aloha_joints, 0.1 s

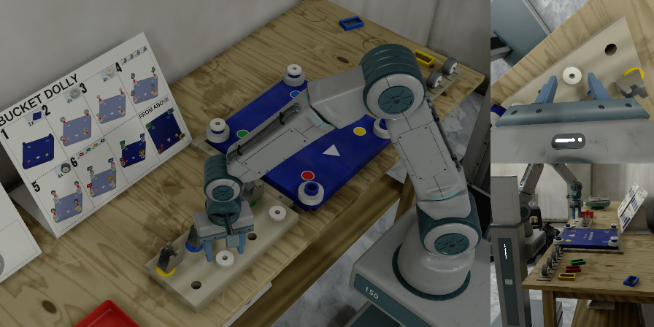R joints 51 20 6 114 -3 46 -104, 367 -318 63, 0 1 -100, 87 -49 0, 56. Torso joints 453. Base. Camera 955 283 1200, -51 -47 -72, -69 73 1
[0.891, 0.358, 0.105, 1.994, -0.049, 0.798, -1.823, 0.51, 0.453, 0.000, 0.000, 0.000]

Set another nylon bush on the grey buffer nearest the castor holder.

[0.889, 0.379, 0.103, 2.004, -0.052, 0.766, -1.820, 0.51, 0.453, 0.000, 0.000, 0.000]
